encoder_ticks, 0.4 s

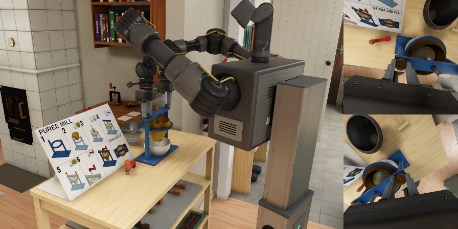R joints 111 -1 -111 73 -75 26 167, 579 -37 245, 0 0 -100, -8 -100 0, 27. L joints 125 12 -131 103 -51 27 -168, 524 139 243, 0 0 -100, 23 -97 0, 27. Torso joints 810. Base. Camera -493 978 680, 68 -67 -32, -70 -72 1
3307,2039,780,2876,1192,2343,3953,27,3474,2180,554,3222,1473,2350,133,27,810,0,0,2048

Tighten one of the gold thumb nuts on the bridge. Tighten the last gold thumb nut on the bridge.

3309,2043,779,2884,1194,2343,3951,48,3474,2179,556,3221,1470,2352,142,48,810,0,0,2048
